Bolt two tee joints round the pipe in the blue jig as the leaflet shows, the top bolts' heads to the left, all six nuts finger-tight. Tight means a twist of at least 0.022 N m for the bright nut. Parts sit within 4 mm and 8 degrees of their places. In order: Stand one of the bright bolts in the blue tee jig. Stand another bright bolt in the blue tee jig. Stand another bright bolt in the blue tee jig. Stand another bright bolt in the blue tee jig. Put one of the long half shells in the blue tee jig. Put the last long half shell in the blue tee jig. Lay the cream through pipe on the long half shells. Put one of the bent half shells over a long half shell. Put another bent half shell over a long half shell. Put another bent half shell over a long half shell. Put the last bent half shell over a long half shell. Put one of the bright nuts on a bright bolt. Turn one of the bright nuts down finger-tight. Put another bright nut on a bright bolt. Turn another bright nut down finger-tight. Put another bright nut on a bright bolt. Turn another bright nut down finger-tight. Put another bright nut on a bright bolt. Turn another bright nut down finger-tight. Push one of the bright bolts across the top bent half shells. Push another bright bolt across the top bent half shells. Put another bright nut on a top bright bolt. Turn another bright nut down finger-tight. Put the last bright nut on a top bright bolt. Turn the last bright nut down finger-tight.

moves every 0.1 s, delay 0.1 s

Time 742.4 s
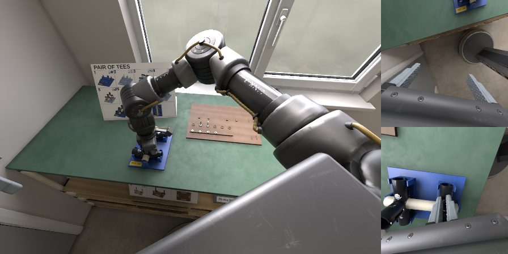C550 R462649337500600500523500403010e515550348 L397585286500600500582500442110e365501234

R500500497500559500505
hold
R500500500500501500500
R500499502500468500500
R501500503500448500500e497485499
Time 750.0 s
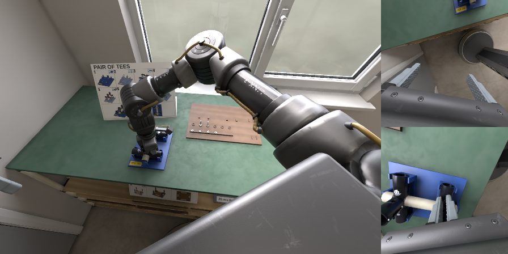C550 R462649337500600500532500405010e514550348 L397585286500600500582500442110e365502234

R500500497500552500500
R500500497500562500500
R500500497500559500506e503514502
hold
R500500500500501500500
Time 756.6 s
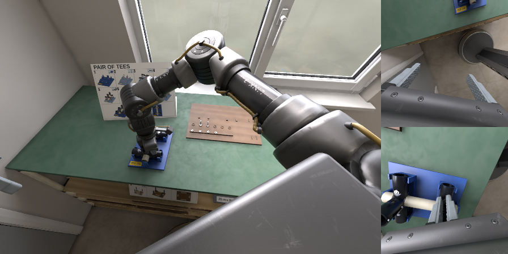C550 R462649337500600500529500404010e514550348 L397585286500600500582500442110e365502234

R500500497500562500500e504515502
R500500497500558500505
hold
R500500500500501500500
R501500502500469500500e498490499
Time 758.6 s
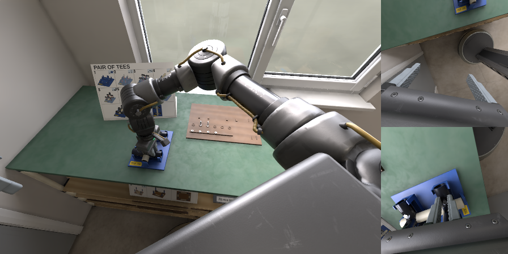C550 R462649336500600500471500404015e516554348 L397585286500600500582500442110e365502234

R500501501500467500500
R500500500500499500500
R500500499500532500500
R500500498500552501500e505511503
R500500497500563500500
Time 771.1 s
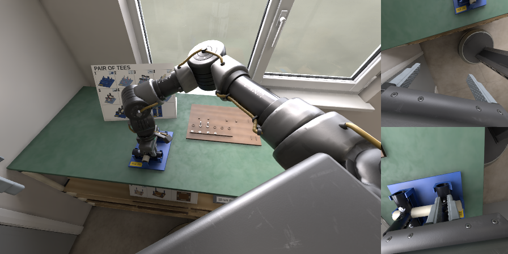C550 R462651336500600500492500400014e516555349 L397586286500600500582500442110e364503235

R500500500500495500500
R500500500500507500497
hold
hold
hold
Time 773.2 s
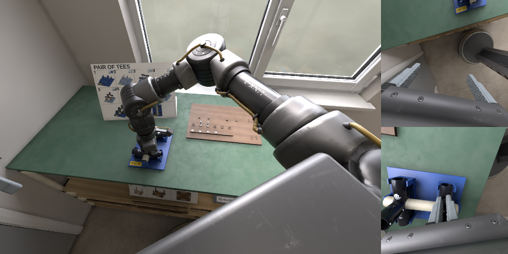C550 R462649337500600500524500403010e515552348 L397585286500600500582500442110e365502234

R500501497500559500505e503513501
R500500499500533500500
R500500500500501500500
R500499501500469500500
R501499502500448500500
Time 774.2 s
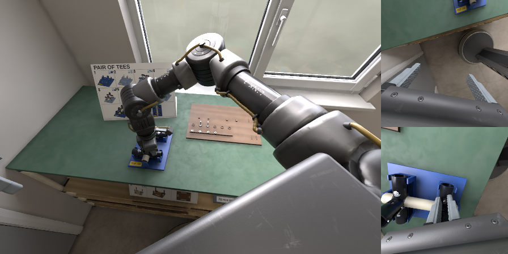C550 R462650337500600500530500405015e514551348 L397585286500600500582500442110e365502234

R501501498500552500500
R500500497500562500500
R499500497500559500505e502514501
hold
R500500500500501500500
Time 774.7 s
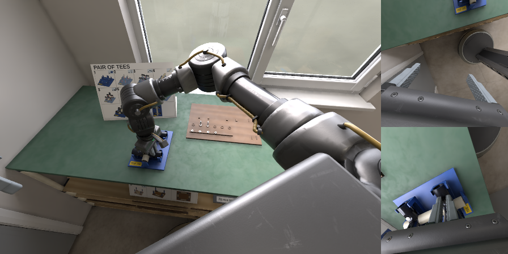C550 R462649336500600500454500411012e516557349 L397585286500600500582500442110e365502234

R501499501500469500500
R501499502500448500500e499486499 Le499500500
R501500503500437500500
R500500503499440500500
R500501501499461500500
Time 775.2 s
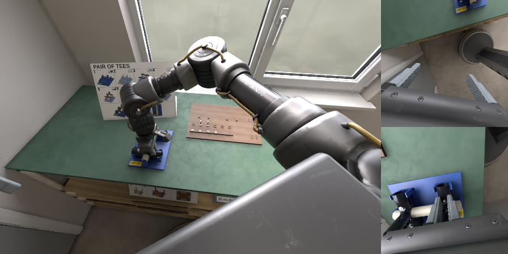C550 R462648336500600500492500400014e515552348 L397584286500600500582500442110e365502234

hold
R500500500500497500500
hold
hold
R500500500500500500493
hold
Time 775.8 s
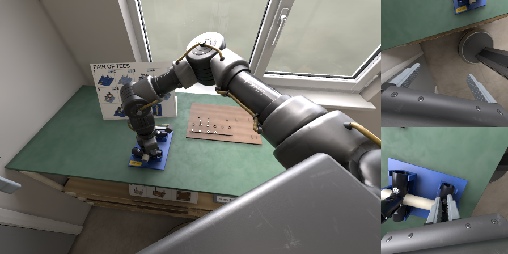C550 R462649337500600499537499407014e515551348 L397584286500600500582500442110e365502234

hold
hold
hold
R500500500500500500497
R500500500500502500500
R500500500500506500500e500499501
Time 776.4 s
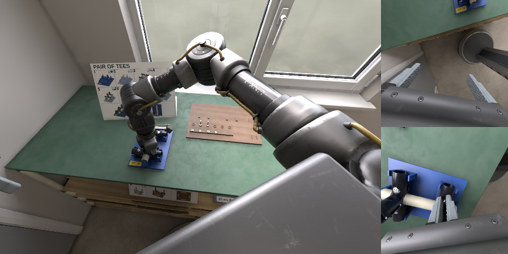C550 R462649337500600499538499407009e515551348 L397584286500600500582500442110e365502234

R500500500500507500500
hold
hold
hold
R500500499501521500500
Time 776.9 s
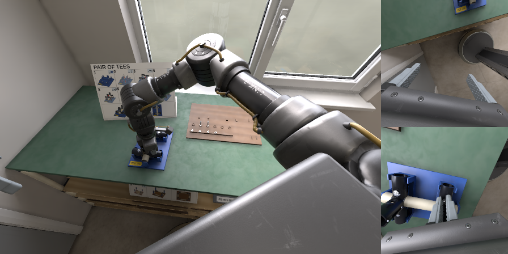C550 R462649337500600499531499405009e515551348 L397585286500600500582500442110e365502234

R501500498501538500500
R501500498500532501500
hold
R500500500500503500500
hold
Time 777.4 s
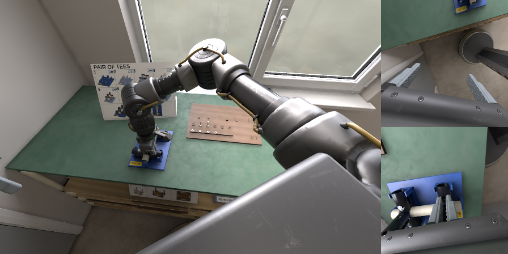C550 R462649336500600500495500400009e516554349 L397585286500600500582500442110e365502234

R500500500500500500500
R500500500500508500500e499498500
R500500499500524500500
R500500498500538500500
R500500498500542500500
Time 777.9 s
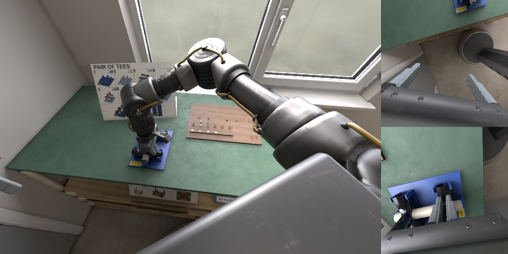C550 R462649336500600500487500401009e516554349 L397585286500600500582500442110e365502234

R500500498500534500500
R500500499500519500500
hold
hold
R500500500500500500506
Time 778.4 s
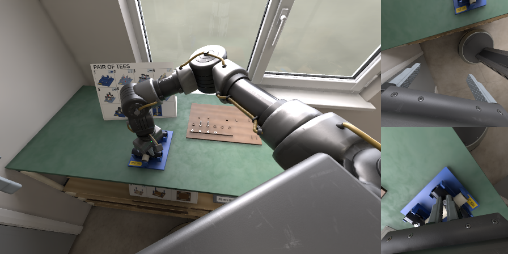C550 R462649336500600500440500420010e516558349 L397585286500600500582500442110e365502234

hold
hold
hold
R502499500500499500500
R511491501500494500500e508487505
R522483504500485500500e518472510
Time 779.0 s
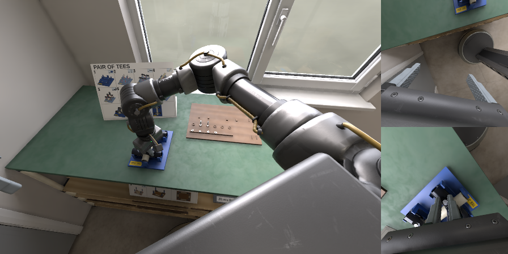C550 R462649336500600500440500420016e517558349 L397585286500600500582500442110e365502234

R533485516500469500500e530469514
R539494529499453500504e536476514
R541503538499444500500
R540507542500441500500
R539509543500441500500
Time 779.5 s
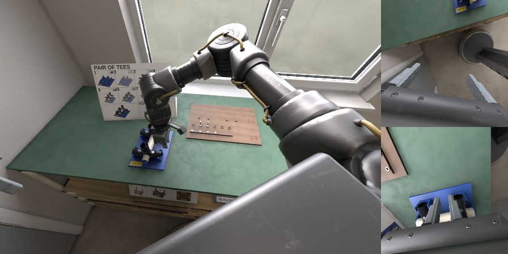C550 R478645346500600500496500400020e531547355 L397585286500600500582500442110e365502235

R538509543500441500500e530490506
R538509543500441500500e525491504
R538510542500441500500
R534511539501446500500e524506504
R529514532501454500500e524520504
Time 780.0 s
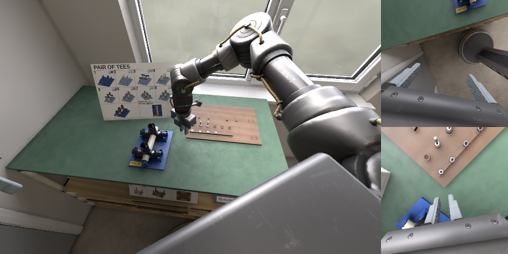C550 R495649365500600499576500435020e545543358 L397585286500600500582500442110e365502234

R519516520500469500500e519523504
R510515511500483500500e509519502
R503509504
hold
hold
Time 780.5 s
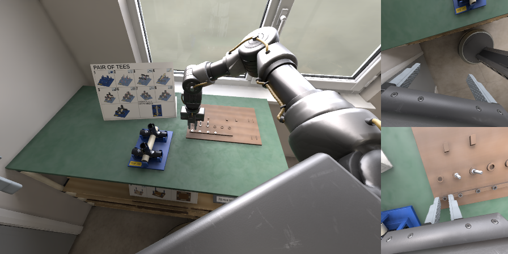C550 R506657376500600499599500488020e552551359 L397585286500600500582500442110e365502234

hold
hold
R500507500500499500500
R500513500
R500512500
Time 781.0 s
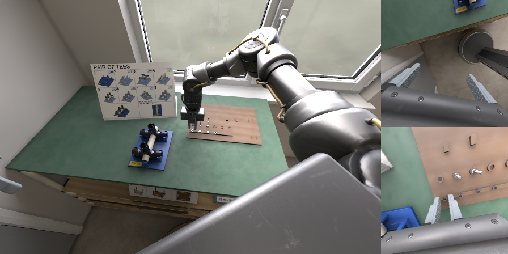C550 R506657376500600500599500488020e552552359 L397585286500600500582500442110e365502234

R500506500500500500487
R500502500
hold
hold
hold
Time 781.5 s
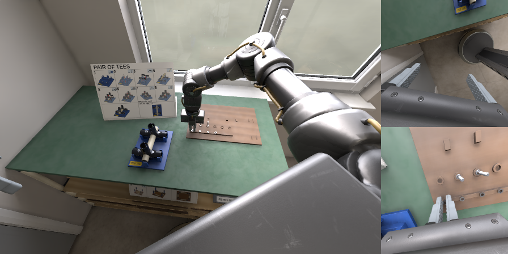C550 R506661376500600500599500489009e551554359 L397585286500600500582500442110e365502234

hold
R500500500500500500497
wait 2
R495487497500492500500
R488474492500483500500
R472467484500470501500
R460469475500461500500
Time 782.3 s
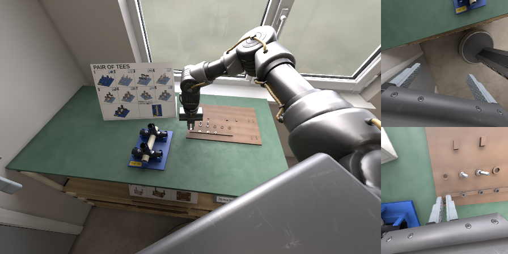C550 R503654374500600500600500504009e550550358 L397585286500600500582500442110e365502234

R450472470500454500500e457472490
R448474469500453500500e455479488
R448476469500453500500e456484486
R448476469500453500500
R448477469500454500500
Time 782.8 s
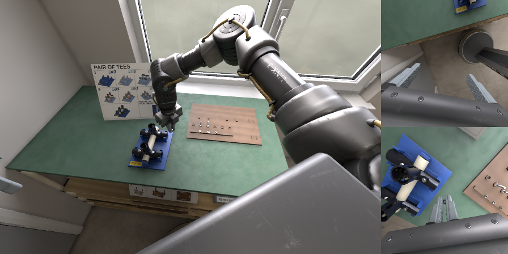C550 R478641360500600500567500574009e532539354 L397585286500600500582500442110e365502234

R447478468500454500500
R447481467499454500500
R448485467499454500500
R453495470500458501500
R461506474500463501500e466513478
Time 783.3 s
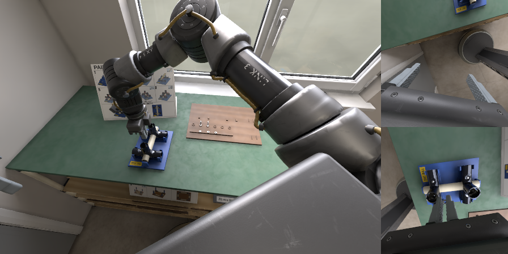C550 R454632346501600500502500600009e508531341 L397585286500600500582500442110e365502235

R478520484500475501500e480526491
R493529492500486500500e492529500
R503528498e499525504
R504521500e503521506
R503512500500500501500e504513505
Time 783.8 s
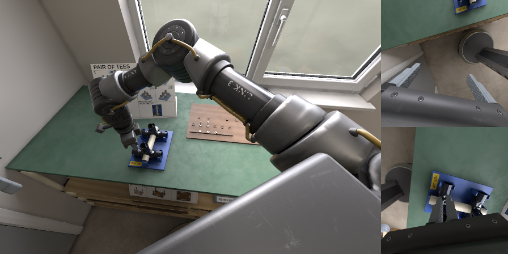C550 R444642338501600500463500593009e498541335 L397585286500600500582500442110e365502234

R502506499e503506503
R501502500e501502501
Re500500500
hold
hold
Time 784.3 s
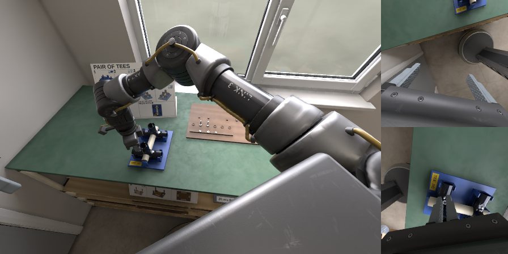C550 R445644338500600500463500593009e499544337 L397584286500600500582500442110e365502234

hold
R501505499
R501509498
R501510499
R500507500
R500504500
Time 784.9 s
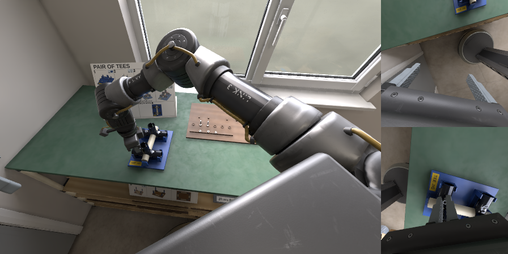C550 R445647338500600500463500593009e499545337 L397584286500600500582500442110e365502234

R500502499
R500501499500502500500
R500502500500506499500
R500501501500520500500
R500501501500535500500
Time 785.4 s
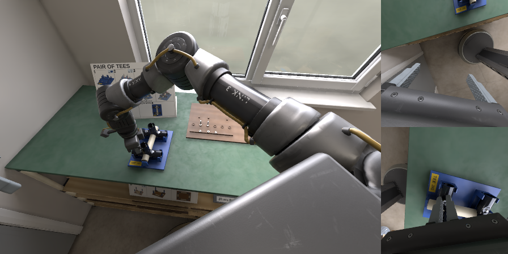C550 R445648338500600500466500594009e498547337 L397584286500600500582500442110e365502234

R500501502500546500500
R501501502500549500500
R501501502500549500500
R501501502500546500500
R501501501500530500500
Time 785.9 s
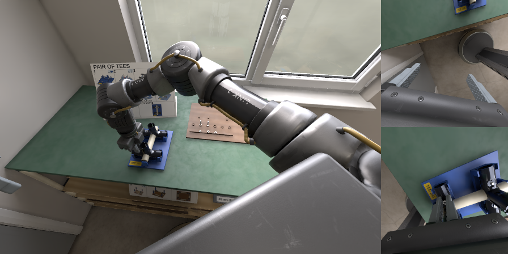C550 R445648339500600500537500593009e500553339 L397584286500600500582500442110e365502234

R501501500500513500500
hold
R500501500
hold
hold
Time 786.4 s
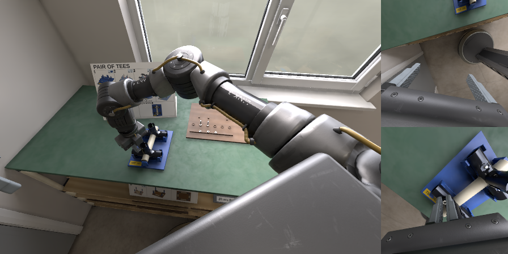C550 R445648339500600500561500580009e501555339 L397584286500600500582500442110e365502234

R500500500500492500506
R500499499500481500500
R500499498500463500500
R500499498500447500500
R500499497500437500500
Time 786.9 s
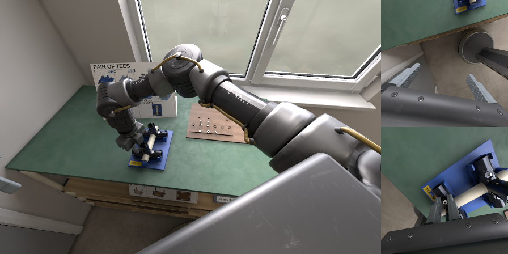C550 R445648339500600500539500592015e500553338 L397584286500600500582500442110e365502234

R500499497499440500494
R500500499499468500500
R500500500500500500500
R500500502500532500500
R501500502500552500500
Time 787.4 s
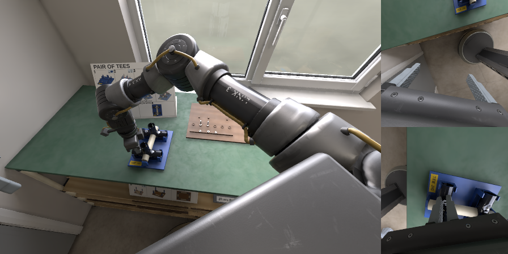C550 R445648338500600500472500596010e499548337 L397584286500600500582500442110e365502234

R501500503500562500500
R501500503500559500505
R501500502500533500500
R500500500500501500500
R500500498500468500500
